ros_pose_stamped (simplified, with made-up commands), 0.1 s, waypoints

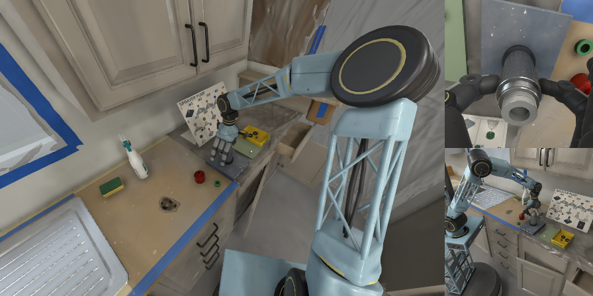R 627 289 1037, 0 1 -100, -92 39 0, 46, tips 0 -36 161, 30 101 174, 0 34 161, -30 100 173. Base. Head 10 44. Camera 21 217 1641, 71 12 -70, 17 -99 0
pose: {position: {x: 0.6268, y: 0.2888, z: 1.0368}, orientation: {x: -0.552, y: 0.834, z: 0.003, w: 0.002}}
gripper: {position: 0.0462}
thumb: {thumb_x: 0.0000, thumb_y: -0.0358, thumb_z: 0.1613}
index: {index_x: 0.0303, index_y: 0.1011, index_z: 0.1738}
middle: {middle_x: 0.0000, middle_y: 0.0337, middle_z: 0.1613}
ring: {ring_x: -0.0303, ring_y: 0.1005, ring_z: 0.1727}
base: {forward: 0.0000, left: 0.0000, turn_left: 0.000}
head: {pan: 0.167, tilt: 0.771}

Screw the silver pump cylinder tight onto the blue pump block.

pose: {position: {x: 0.6275, y: 0.2902, z: 1.0366}, orientation: {x: -0.274, y: 0.962, z: 0.005, w: -0.002}}
gripper: {position: 0.0316}
thumb: {thumb_x: 0.0000, thumb_y: -0.0119, thumb_z: 0.1508}
index: {index_x: 0.0303, index_y: 0.0957, index_z: 0.1756}
middle: {middle_x: 0.0000, middle_y: -0.0028, middle_z: 0.1393}
ring: {ring_x: -0.0303, ring_y: 0.0949, ring_z: 0.1763}
base: {forward: -0.0005, left: 0.0000, turn_left: 0.000}
